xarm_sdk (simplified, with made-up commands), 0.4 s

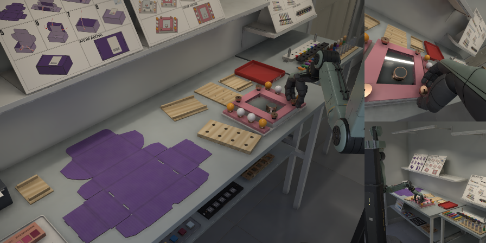R 159 -473 865, 0 0 -100, 31 -95 0, 41, tips 19 26 148, 31 86 150, 8 86 150, -13 48 80. Base. Camera 459 813 1623, 11 -82 -57, -99 -12 -2
arm.set_servo_cartesian([158.5, -472.8, 864.7, -179.8, -0.3, 17.9])
arm.set_gripper_position(299)
arm.move_thumb(19.2, 26.2, 148.2)
arm.move_index(30.7, 86.1, 149.7)
arm.move_middle(8.1, 85.6, 149.5)
arm.move_ring(-13.5, 48.3, 79.6)
base.move(0.0, 0.0, 0.0)

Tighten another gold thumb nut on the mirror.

arm.set_servo_cartesian([162.1, -469.1, 883.9, -179.8, -0.3, 19.7])
arm.move_thumb(19.5, 26.3, 148.2)
arm.move_index(30.6, 85.9, 149.7)
arm.move_middle(8.1, 85.9, 149.5)
arm.move_ring(-13.5, 48.5, 79.2)
